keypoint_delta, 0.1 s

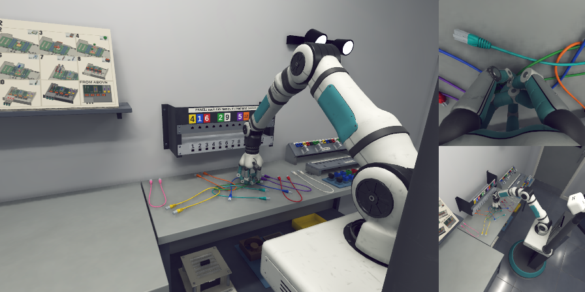R 145 442 942, 0 100 0, -63 0 78, 5, tips 0 3 137, -14 4 114, 7 12 138, -6 13 138, 21 8 89. Base. Camera 1308, 0 27 96, 100 -2 0

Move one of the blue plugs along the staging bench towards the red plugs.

R499494499498500502504500495t500519482i496502492m494488493r505485490l500499504 B500500500
